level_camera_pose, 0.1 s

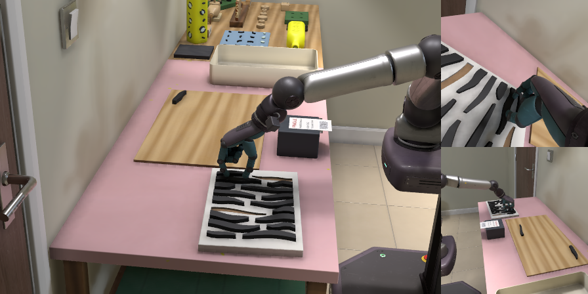R 52 733 1418, 0 100 -1, -99 0 14, 18, tips 15 23 124, 15 69 125, 6 44 72, -10 40 65, -21 39 59. Base. Camera 774, 1 42 91, 100 -2 0
R513683604500600499401500514018t500500500i500500500m500500500r500500500l500500500 B500500500

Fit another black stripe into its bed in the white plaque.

R512681607500600500401500513021t500498500i500503500m500500501r500500501l500500501
